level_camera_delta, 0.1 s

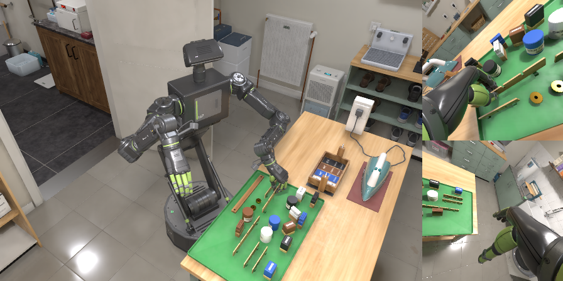R -99 906 853, 0 100 0, 43 0 -90, 96, tips 15 -12 123, 21 106 124, 4 106 125, -13 107 122, -28 104 102. L 314 1200 1076, -1 100 0, -82 -1 57, 0, tips 15 -41 124, 23 -55 125, 7 -54 126, -10 -41 57, -21 -40 52. Base. Camera 1256, 0 64 77, 100 0 0

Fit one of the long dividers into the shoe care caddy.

R500500500 L502486500t501485495i498507497m499507496r499499499l500499499 B500500500
